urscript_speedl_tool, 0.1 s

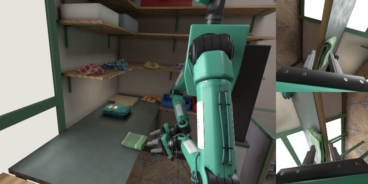R 129 556 873, -88 46 11, 44 89 -13, 39. L 107 557 770, -79 46 40, -45 -88 12, 39. Base. Camera 1387, 1 28 96, 100 -5 0

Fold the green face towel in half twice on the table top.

speedl(in_tool([0.050, -0.045, 0.029, -0.07, 0.30, -0.01]), a=5) # right
rq_move(181) # right
speedl(in_tool([0.031, -0.016, 0.024, 0.09, 0.01, 0.01]), a=5) # left
rq_move(153) # left
set_base([0.000, 0.000, 0.00])
